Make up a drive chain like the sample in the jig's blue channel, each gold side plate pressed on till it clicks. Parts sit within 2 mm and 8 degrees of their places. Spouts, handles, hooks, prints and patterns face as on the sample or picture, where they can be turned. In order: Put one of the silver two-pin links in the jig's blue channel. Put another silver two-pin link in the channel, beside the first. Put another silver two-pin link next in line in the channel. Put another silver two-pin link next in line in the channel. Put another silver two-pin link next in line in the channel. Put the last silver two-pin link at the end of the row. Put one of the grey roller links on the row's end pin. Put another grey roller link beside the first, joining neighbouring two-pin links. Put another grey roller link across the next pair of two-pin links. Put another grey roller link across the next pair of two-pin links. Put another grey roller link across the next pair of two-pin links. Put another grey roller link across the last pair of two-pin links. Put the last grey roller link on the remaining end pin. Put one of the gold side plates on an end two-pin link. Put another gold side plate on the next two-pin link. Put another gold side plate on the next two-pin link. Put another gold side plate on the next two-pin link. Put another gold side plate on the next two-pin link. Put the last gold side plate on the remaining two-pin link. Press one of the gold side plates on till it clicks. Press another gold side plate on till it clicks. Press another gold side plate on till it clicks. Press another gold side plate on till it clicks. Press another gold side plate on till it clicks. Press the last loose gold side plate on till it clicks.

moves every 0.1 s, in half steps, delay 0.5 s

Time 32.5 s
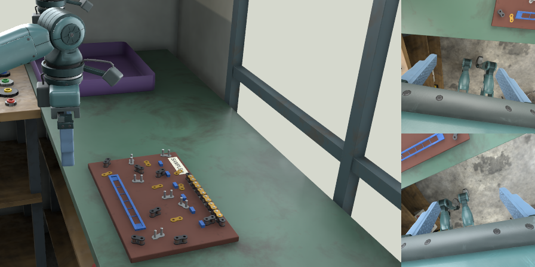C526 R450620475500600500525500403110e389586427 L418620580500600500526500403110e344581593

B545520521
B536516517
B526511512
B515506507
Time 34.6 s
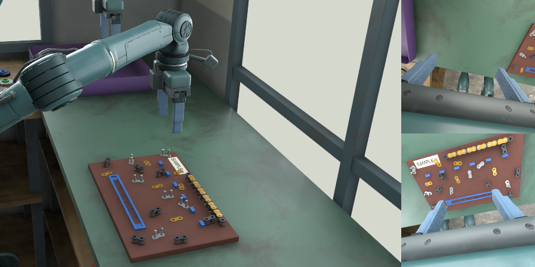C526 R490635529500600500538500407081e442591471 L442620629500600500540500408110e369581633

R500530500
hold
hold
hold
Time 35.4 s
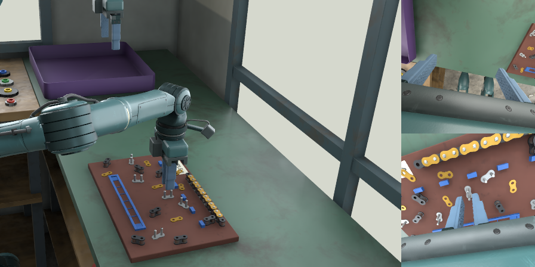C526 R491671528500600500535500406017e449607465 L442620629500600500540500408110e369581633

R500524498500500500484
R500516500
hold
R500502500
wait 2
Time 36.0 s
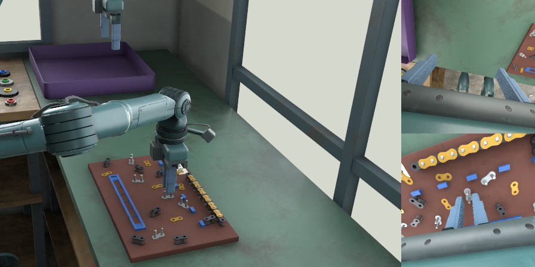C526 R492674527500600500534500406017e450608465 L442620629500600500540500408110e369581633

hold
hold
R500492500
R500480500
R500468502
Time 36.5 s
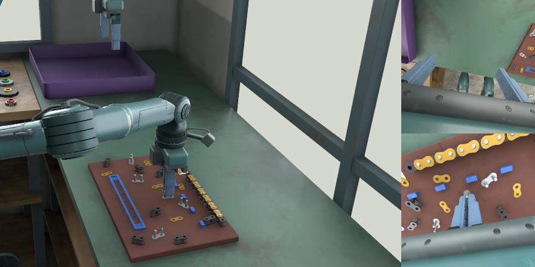C526 R492676527500600500534500406004e450609465 L442620629500600500540500408110e369581633

R500466500500504500500
R496474493500516500500
R490482484500532500500
R478490468500554500500e483482469
R470494458500574500500e477484454
R466496450500584500500e479504443
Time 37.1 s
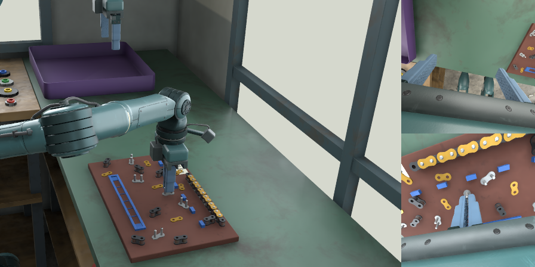C526 R491672527500600500534500406004e449608465 L442620629500600500540500408110e369581633

R465498448498588500500
R465500448499588502500
R466500450500588500500e476518442
R465504448500588500500
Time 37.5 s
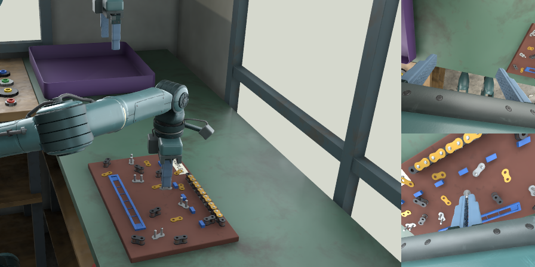C526 R489668523500600500505500400004e446605459 L442620629500600500540500408110e369581633

R468506450500584500500
R475508465499566502500
R485512479499546502500e490522476
R493516489500524500500e496522484
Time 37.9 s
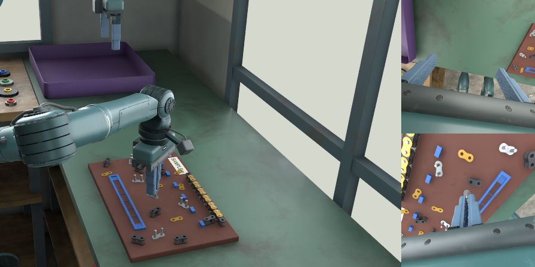C526 R482668513500600500452500412004e442606450 L442620629500600500540500408110e369581633

R497520495
R500518500
R500514502498500500500
hold
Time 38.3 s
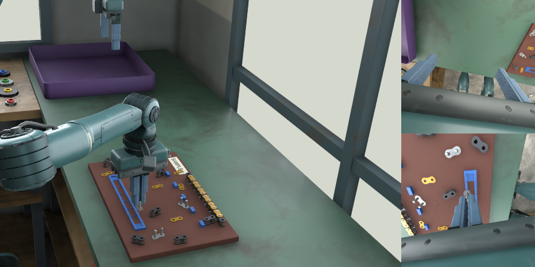C526 R476669504500600500412500452004e437610439 L442620629500600500540500408110e369581633

R500502500500500500500
hold
hold
R502504500
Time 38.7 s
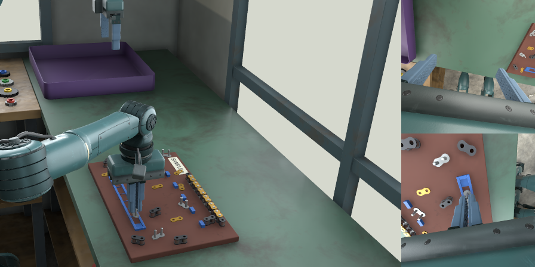C526 R475673502500600500408500461004e437613437 L442620629500600500540500408110e369581633

R501510498
R501514498
R500514500
R500508500
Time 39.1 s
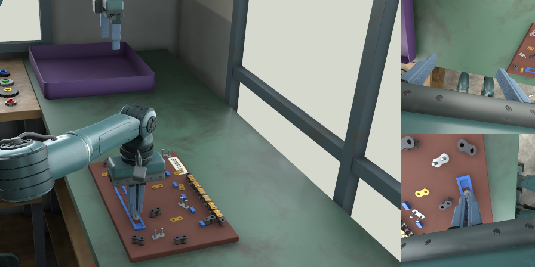C526 R475673502500600500408500462004e437613437 L442620629500600500540500408110e369581633

hold
hold
hold
R500502500500500500510
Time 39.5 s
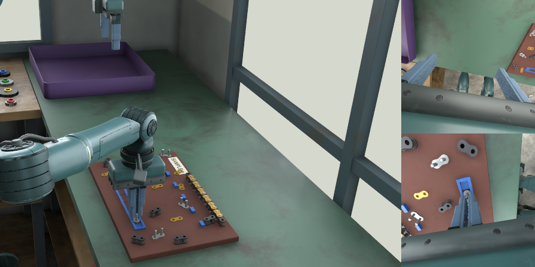C526 R476675502500600500408500462004e437614437 L442620629500600500540500408110e369581633

R500502500500500500509
R500500500
hold
R500496500
R502486500
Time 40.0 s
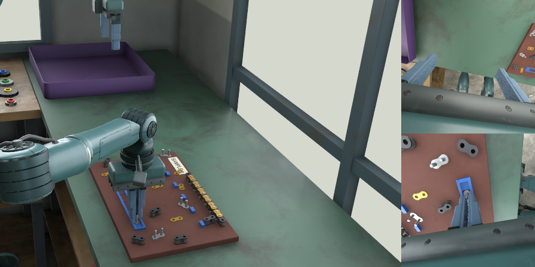C526 R476676502500600500408500462004e438614437 L442620629500600500540500408110e369581633

R502476500500504500504
R505476495500516500500
R510484489500534500500
R520492479500560500500
R530494470500584500500e495496495
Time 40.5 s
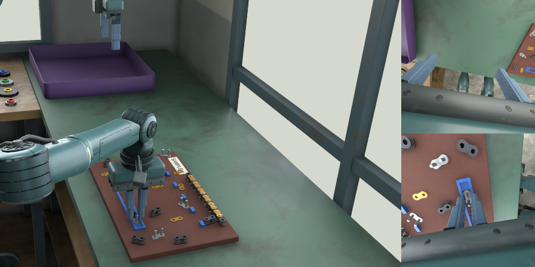C526 R476676502500600500408500462013e438614437 L442620629500600500540500408110e369581633

R535496465500596500500e496506493
R535498465498596500500e499510494
R535502465498596500500
R533502466498592500500
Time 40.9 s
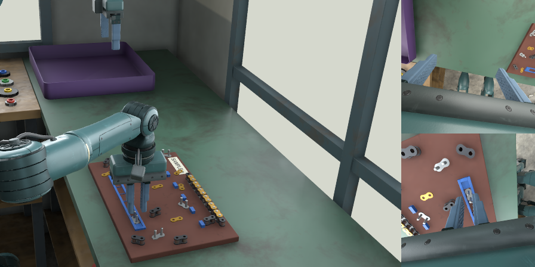C526 R477672501500600500404500473017e437614436 L442620629500600500540500408110e369581633

R525506474500574500500
R517508484500550498500
R508506492500526498500
hold
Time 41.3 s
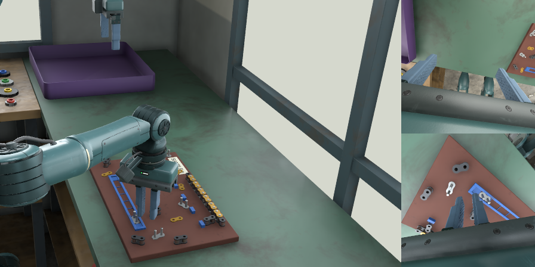C526 R484671493500600500410500543017e436615435 L442620629500600500540500408110e369581633

hold
hold
R500508502500500500500
R500514502
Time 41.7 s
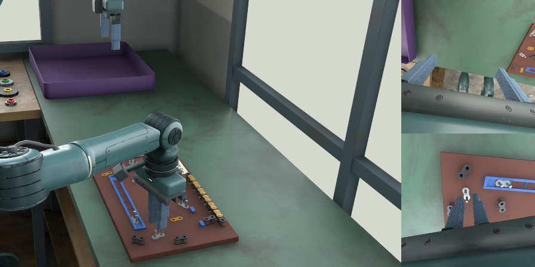C526 R489672489500600500438500578017e436616435 L442620629500600500540500408110e369581633

R500520502
R500518500500500500483
R500512500
R500506500
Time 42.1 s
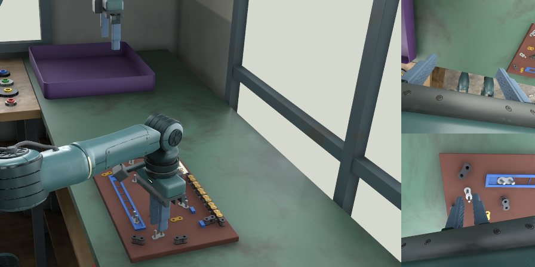C526 R489672489500600500441500581017e436616434 L442620629500600500540500408110e369581633

hold
hold
R500492500
R500482500
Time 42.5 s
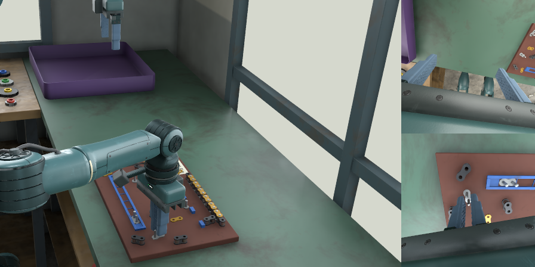C526 R489676489500600500441500581007e436617434 L442620629500600500540500408110e369581633

R500470500
R499466502500498500500
R494472508500484500500
R488482517500466500500e501488506
R475490533500438500500e502488508
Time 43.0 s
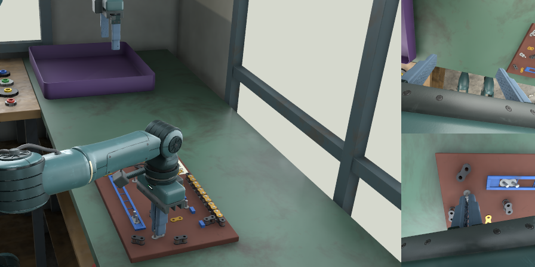C526 R489675489500600500441500581004e436617434 L442620629500600500540500408110e369581633

R463494545500416500500e507490513
R457498553500406500500e509494514
R457498553500404502500e512494518
R457502553500404502500e512496518
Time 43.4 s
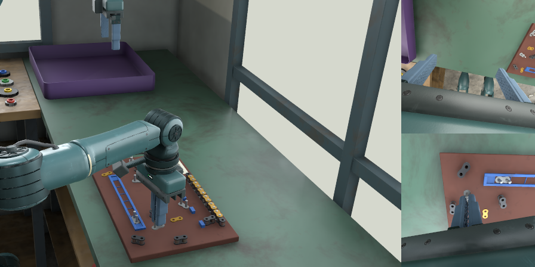C526 R489669489500600500438500578004e436616435 L442620629500600500540500408110e369581633

R460504550502408501500e512496518
R468508540502426500500
R479512525500448500500
R490518511500474500500
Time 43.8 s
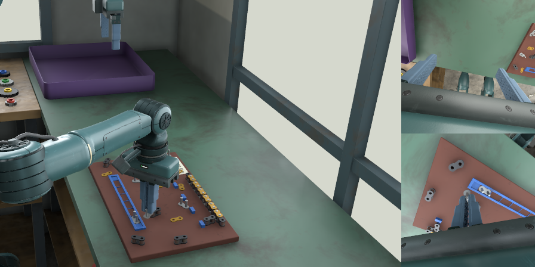C526 R481668499500600500404500527004e438613438 L442620629500600500540500408110e369581633

R497522503
R500520500
R502514500
R502508500500500500500
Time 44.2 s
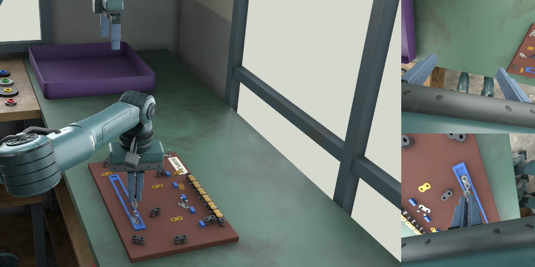C526 R473669508500600500405500468004e440613441 L442620629500600500540500408110e369581633

hold
hold
hold
R498502500
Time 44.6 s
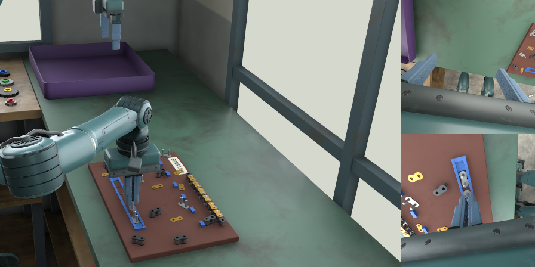C526 R472673509500600500408500462004e440614441 L442620629500600500540500408110e369581633

R498506500
R500512500
R500514500
hold
hold
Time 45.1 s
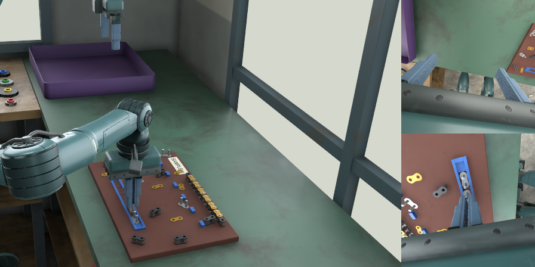C526 R473674509500600500408500461004e441614441 L442620629500600500540500408110e369581633

R500502500
hold
R500502500500500500510
R500502500500500500509
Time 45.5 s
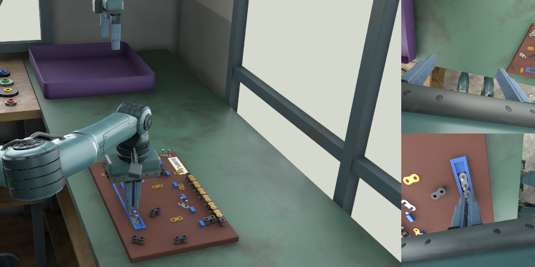C526 R472676509500600500408500461004e441615441 L442620629500600500540500408110e369581633

R500500500
hold
R500496500
R500486500
R502474500500500500504
R515474505500494500500
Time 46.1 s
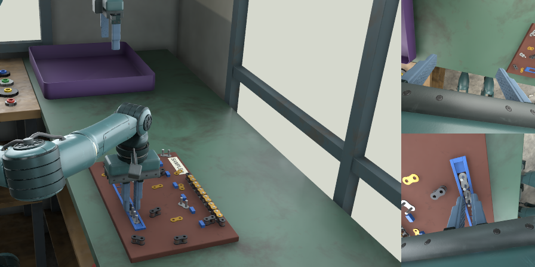C526 R472676509500600500408500461013e441615441 L442620629500600500540500408110e369581633

R531480511500484500500
R562488520500472500500e522488542
R589494529500462500500e533488562
R604498533500456500500
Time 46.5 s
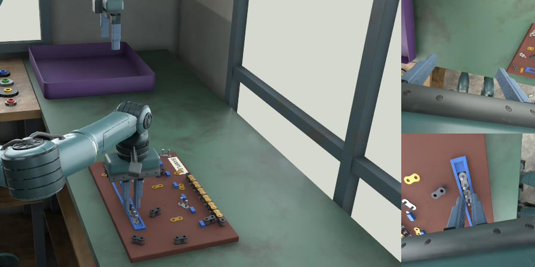C526 R473673509500600500408500462015e440615441 L442620629500600500540500408110e369581633

R602502532500458500500
R578508525500466498500
R549512517500476498500
R522508507
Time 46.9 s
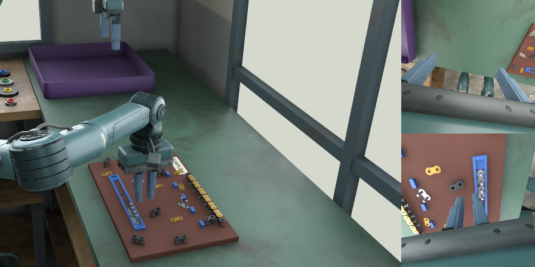C526 R482670512500600500414500449017e443613445 L442620629500600500540500408110e369581633

hold
hold
R500500500
R500502500
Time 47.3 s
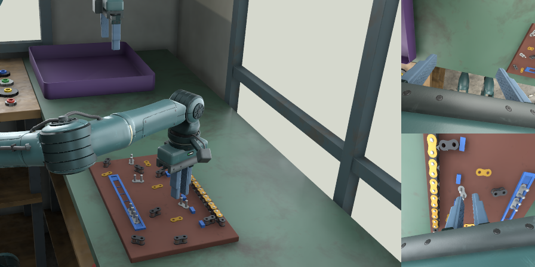C526 R500671518499600500431499428017e450614460 L442620629500600500540500408110e369581633

R500508502500498500500
R499514502
R499518502
R500520500500500500483
R500514500
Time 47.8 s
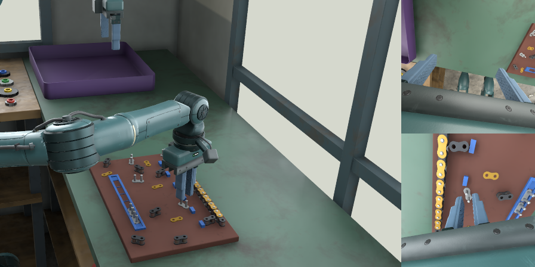C526 R501672519500600500433500426017e451614462 L442620629500600500540500408110e369581633

hold
hold
R500502500
hold
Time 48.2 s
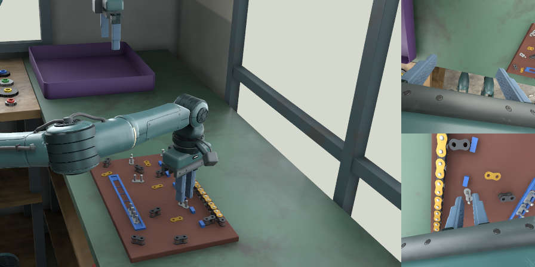C526 R501674519500600500434500425017e451615463 L442620629500600500540500408110e369581633

hold
R500492500
R500480500
R500468502
R498466500500502500500
R485472499500508500500
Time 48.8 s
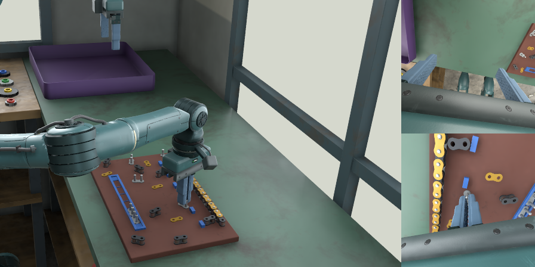C526 R501676519500600500434500425004e452616462 L442620629500600500540500408110e369581633

R466480496500516500500
R431490493500528500500e478480458
R402494492500538500500
R387498491500542502500
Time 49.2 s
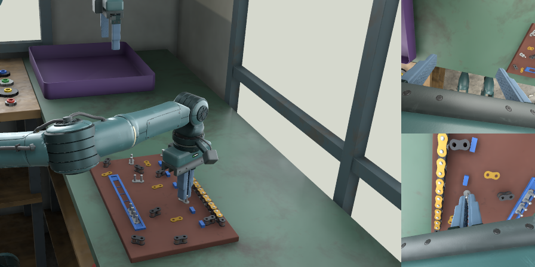C526 R501672520500600500434500425004e451615463 L442620629500600500540500408110e369581633

R391502490500542502500
R416510493500534502500
R446514496500524502500
R473520498
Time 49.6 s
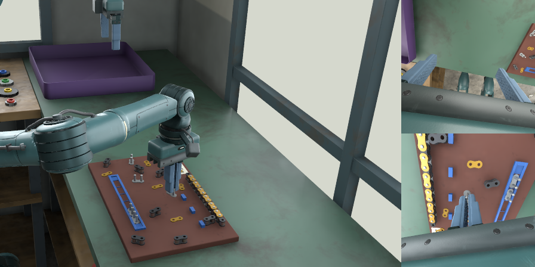C526 R488668518501600500421500439004e447611455 L442620629500600500540500408110e369581633

R490524500
R498522500
R502514500
R502506500
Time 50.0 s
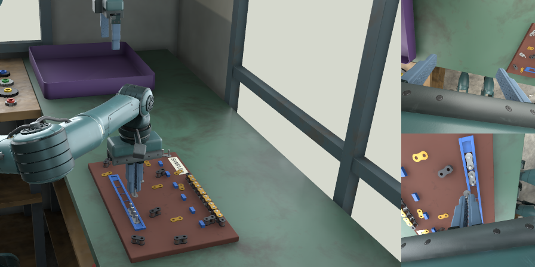C526 R471669517500600500409501458004e443611447 L442620629500600500540500408110e369581633

hold
hold
R500504500500502500500
R500508500
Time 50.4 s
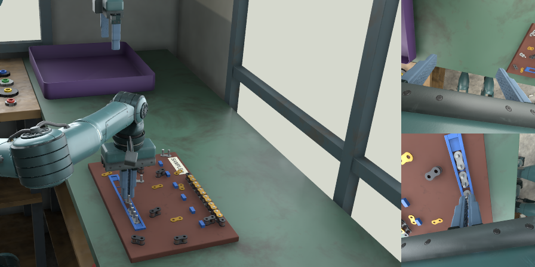C526 R469674517500600500408500461004e443613446 L442620629500600500540500408110e369581633

R500512500
R500512500
R500508500
hold
hold
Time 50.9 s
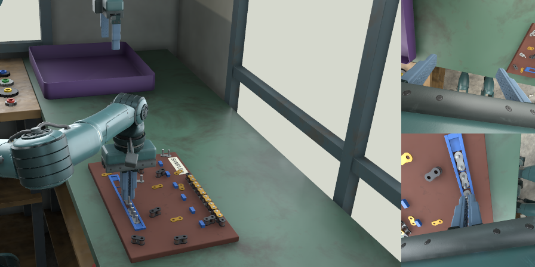C526 R469674517500600500408500462004e443613446 L442620629500600500540500408110e369581633

R500502500500500500510
R500502500500500500509e499492502
hold
R500498500
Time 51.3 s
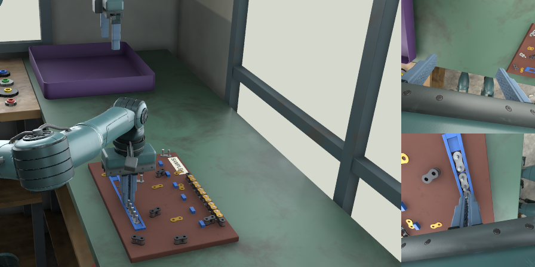C526 R469676517500600500408500462004e443613446 L442620629500600500540500408110e369581633

R500490500
R500478500
R501472506500492500504
R501478514500478500500
R503486530500456500500
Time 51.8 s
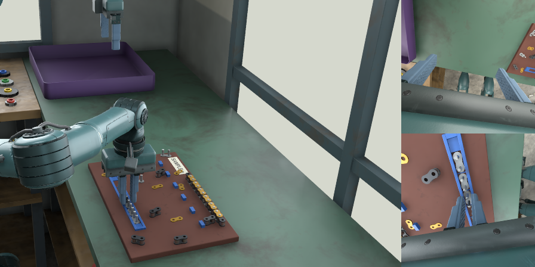C526 R469676517500600500408500462013e443612446 L442620629500600500540500408110e369581633

R507492550500432500500
R509496564500416500500
R510498570500410500500e525494564
R510500568500410500500e523496564
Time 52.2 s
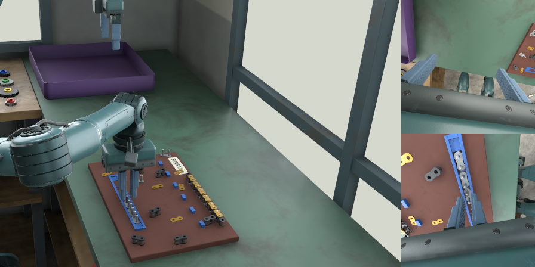C526 R470672517500600500409500458017e443611447 L442620629500600500540500408110e369581633

R510502570500410500500e521502565
R508504560502422500500e517506554
R506508542502440500500
R503508522502464500500
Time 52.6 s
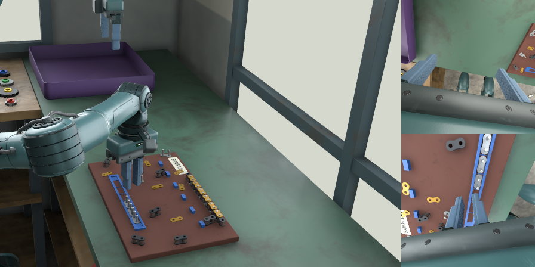C526 R471671526500600500434500425017e447611454 L442620629500600500540500408110e369581633

hold
hold
R500500500500500498500
hold
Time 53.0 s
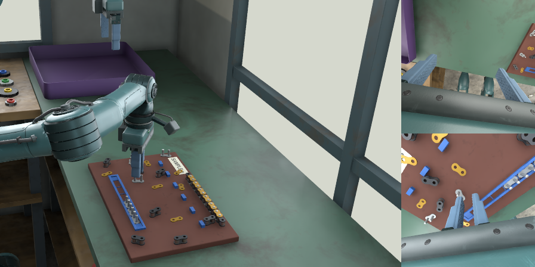C526 R472671540499600500490500401017e451611468 L442620629500600500540500408110e369581633

hold
R498506500
R496514501
R496520501
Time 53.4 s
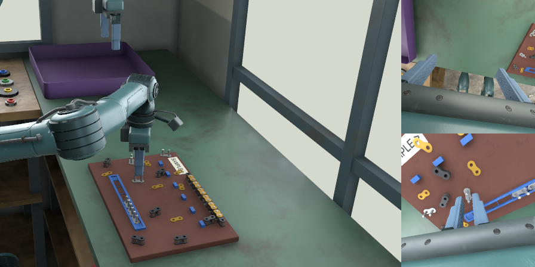C526 R473672543500600500506500400017e452612470 L442620629500600500540500408110e369581633

R498520500500500500483
R500514500
hold
hold
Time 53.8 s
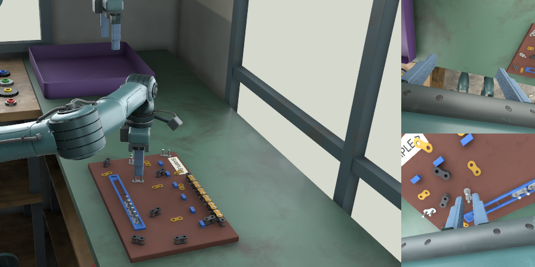C526 R472672543500600500506500400017e452612470 L442620629500600500540500408110e369581633

hold
hold
hold
hold
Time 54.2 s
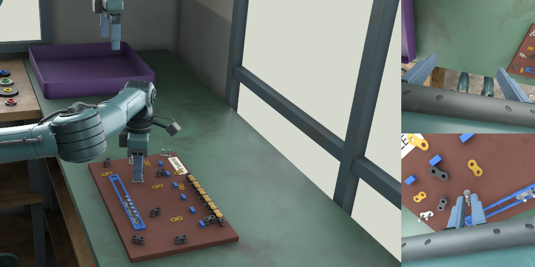C526 R472676543500600500506500400008e453613470 L442620629500600500540500408110e369581633

R500490500
R500480500
R500470500
R500468498500504500500
R498474492500516500500
R495484487500532500500
R491492471500556502500
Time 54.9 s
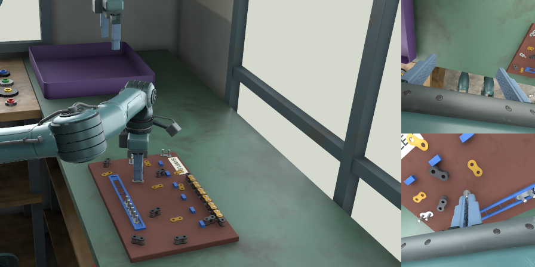C526 R472675543500600500506500400004e452613470 L442620629500600500540500408110e369581633

R486496458500576502500e485486460
R484498450500588500500
R484498450498590500500
R484502450498590500500
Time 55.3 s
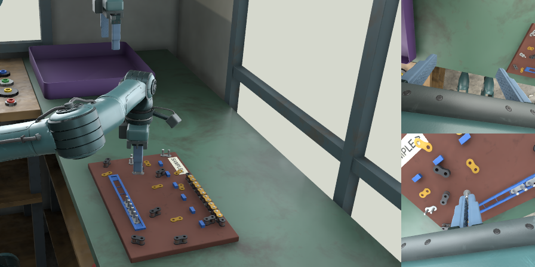C526 R472670543500600500501500400004e452611469 L442620629500600500540500408110e369581633

R485504452500586500500
R488508464500568500500e484496465
R493510477500546500500
R498516490498524500500
